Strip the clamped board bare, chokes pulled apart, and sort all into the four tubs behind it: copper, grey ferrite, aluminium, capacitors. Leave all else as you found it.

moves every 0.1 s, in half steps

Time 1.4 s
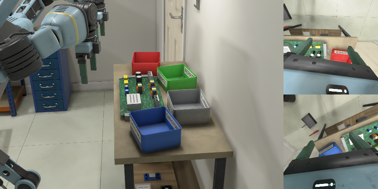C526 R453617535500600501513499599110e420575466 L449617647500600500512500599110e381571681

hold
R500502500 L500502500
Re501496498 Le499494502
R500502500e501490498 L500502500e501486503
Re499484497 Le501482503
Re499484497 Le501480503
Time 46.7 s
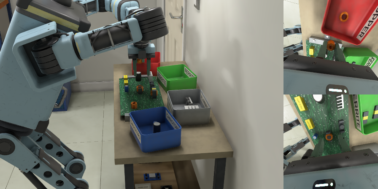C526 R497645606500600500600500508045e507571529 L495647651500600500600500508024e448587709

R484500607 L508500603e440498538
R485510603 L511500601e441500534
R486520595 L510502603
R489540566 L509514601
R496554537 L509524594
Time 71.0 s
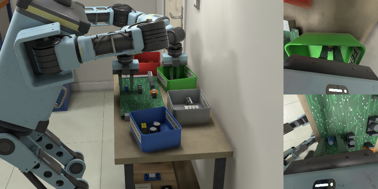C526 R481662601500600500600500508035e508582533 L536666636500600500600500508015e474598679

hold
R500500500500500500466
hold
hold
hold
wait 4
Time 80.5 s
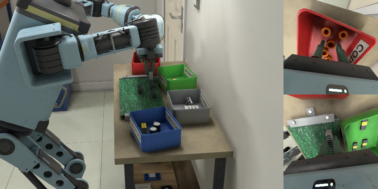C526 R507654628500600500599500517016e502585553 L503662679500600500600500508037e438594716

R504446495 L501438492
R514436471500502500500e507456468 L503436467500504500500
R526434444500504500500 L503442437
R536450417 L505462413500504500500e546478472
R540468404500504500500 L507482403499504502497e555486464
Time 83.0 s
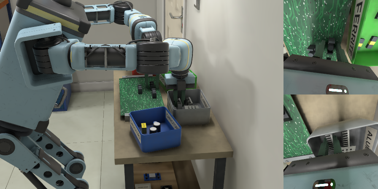C526 R534663565500600500600500509016e507587496 L509662607500600500600500499034e476594675

hold
hold
hold
hold
hold
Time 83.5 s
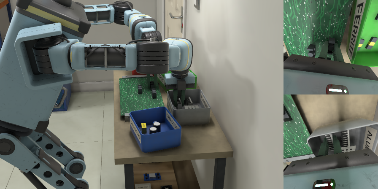C526 R534663565500600500600500509016e507587496 L509662607500600500600500501017e476594675

R500500500500500500510 L500494500
R500500500500500500509 L500486500
L500480500
L500470500
L498464499
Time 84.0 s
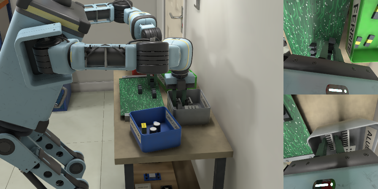C526 R534663565500600500600500509025e507587496 L509657607500600500600500499016e476593675

L504452501
L521444512500498500500
L540448525500496500500
L562466535500494500500e497478501
L578490542500494500500
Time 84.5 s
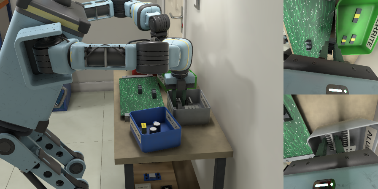C526 R534663565500600500600500509025e507587496 L517646612500600500600500501016e475586676

L583504546501496498500
L583512548501496498500
L580520545501494498500
L573534540
L552552527501496498500e509526475
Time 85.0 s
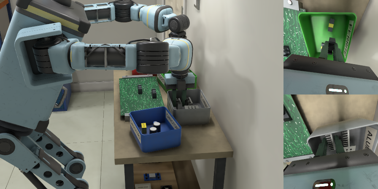C526 R534663565500600500600500509025e507587496 L540651625500600499600500506016e477591671

L529566514503494499500e508530477
L511564506e505530487
L502552501500500500500
L500532500
L500518500
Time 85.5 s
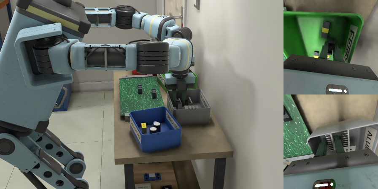C526 R534663565500600500600500509025e507587496 L542665626500600500600500508016e479598668

L500508500
hold
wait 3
L498500499500500500510
L500500500500500500509
L500500500
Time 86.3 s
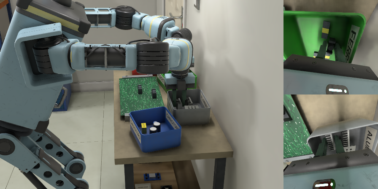C526 R534663565500600500600500509025e507587496 L542666626500600500600500508025e479598668

hold
L500492500
L500478500
L500456500
L498436499500502500500
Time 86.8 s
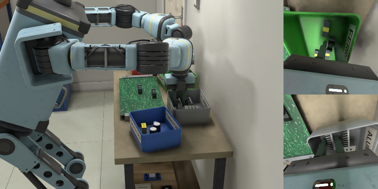C526 R534663565500600500600500509025e507587496 L542661626500600500600500508025e478596668

L479430488500504500500e494460517
L447436469500504500500e491456525
L423454454500504500500e487466530
L410472447500504500500e489480526
L407484446499504502510e492486516
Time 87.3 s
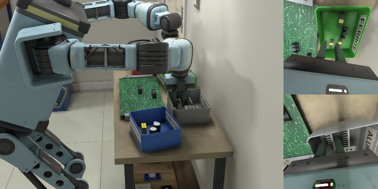C526 R534663565500600500600500509025e507587496 L527646617501600500600499504025e476587674

L405488445499504502500e495488509
L405490443499504502500e500492500
L404494443499504502500e503492492
L410508447499504502500e505496487
L425532454499504502500
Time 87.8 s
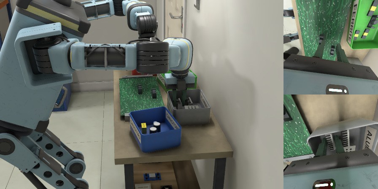C526 R535662565500600500600500509025e507587496 L502644602501600500600499500035e476584674

L447560471499504502500
L477568488
L495560496
L500546500
L500528500
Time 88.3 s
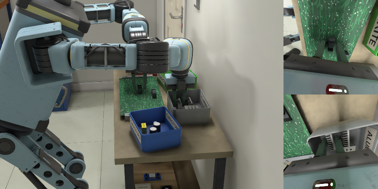C526 R534663565500600500600500509025e507587496 L495660598500600500600500499035e477593672

L500514500
L500506500
hold
hold
L502500501500500500465
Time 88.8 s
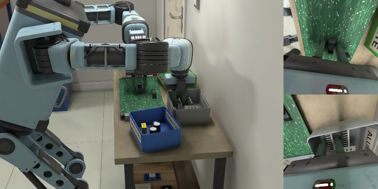C526 R534663565500600500600500509025e507587496 L495662598500600500600500499035e477594672

hold
L500500500
hold
hold
hold
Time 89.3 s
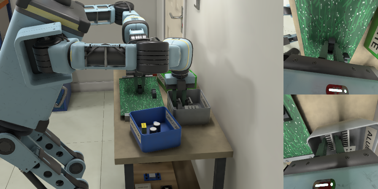C526 R535663565500600500600500509025e507587496 L495662598500600500600500501017e477594672

hold
hold
L498500499
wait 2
L496492499
L496486499
L496478499
R498496499 L498468499
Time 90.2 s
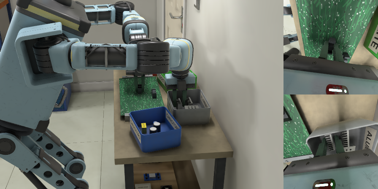C526 R535663565500600500600500509025e507587496 L495661598500600500600500501016e477593672

R498486499 L500460500e500472500
R500472500 L503450503e499466504
R502452501 L519440517500496500500e493464513
R499436502500496500500 L534442537
R486428514500494500500 L550458556500496500500
